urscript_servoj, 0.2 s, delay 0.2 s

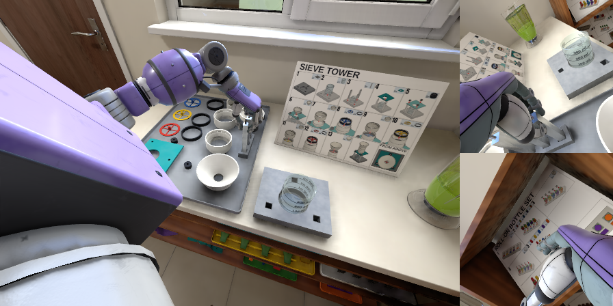R joints -38 16 4 130 66 41 43, 264 -315 94, 98 21 0, 21 -98 0, 96, tips 15 -12 123, 21 106 124, 4 106 125, -13 107 122. L joints 54 67 -14 90 96 -77 -47, 488 383 132, 0 0 -100, -61 80 0, 12, tips 15 -33 124, 24 -59 126, 6 -60 125, -10 -40 63. Torso joints 399. Base. Head 50 46. Camera 149 61 499, 45 53 -72, 76 -65 0
servoj([-0.6591, 0.2747, 0.0770, 2.2666, 1.1584, 0.7167, 0.7509]) # right
rq_move(0) # right
set_thumb([0.015, -0.012, 0.123]) # right
set_index([0.021, 0.106, 0.124]) # right
set_middle([0.004, 0.106, 0.125]) # right
set_ring([-0.013, 0.107, 0.122]) # right
servoj([0.9372, 1.1683, -0.2402, 1.5784, 1.6696, -1.3380, -0.8204]) # left
rq_move(223) # left
set_thumb([0.015, -0.033, 0.124]) # left
set_index([0.024, -0.059, 0.126]) # left
set_middle([0.006, -0.060, 0.125]) # left
set_ring([-0.010, -0.040, 0.063]) # left
set_torso([0.399])
set_base([0.000, 0.000, 0.0000])
set_head([0.8687, 0.8089])

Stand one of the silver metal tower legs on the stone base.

servoj([1.1608, 1.1859, -0.2476, 1.5889, 1.6944, -1.5254, -0.7086]) # left
rq_move(255) # left
set_thumb([0.016, -0.042, 0.121]) # left
set_index([0.023, -0.054, 0.124]) # left
set_middle([0.006, -0.054, 0.123]) # left
set_ring([-0.010, -0.041, 0.059]) # left
